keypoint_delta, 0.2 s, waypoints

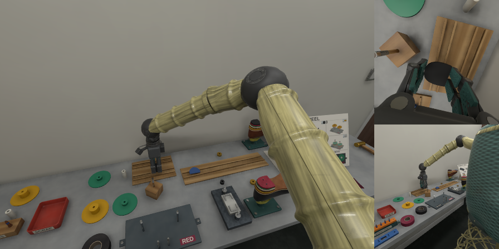R -158 655 624, 0 100 0, -21 0 98, 53. Base. Camera 737, 0 54 84, 100 0 0

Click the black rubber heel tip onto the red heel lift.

R580460480482500508518500492 B500500500
